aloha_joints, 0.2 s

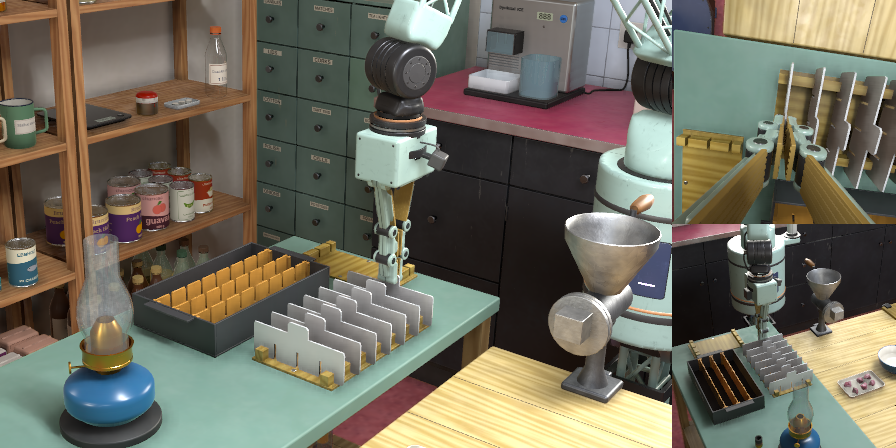R joints 21 37 119 0 24 -112, 648 -233 87, 0 0 -100, 100 3 0, 1. Torso joints 167. Camera 1943 627 747, -75 -56 -35, -61 79 3
[0.360, 0.646, 2.075, -0.003, 0.422, -1.955, 0.01, 0.167]

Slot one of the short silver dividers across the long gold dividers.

[0.364, 0.614, 2.062, -0.002, 0.467, -1.960, 0.00, 0.167]
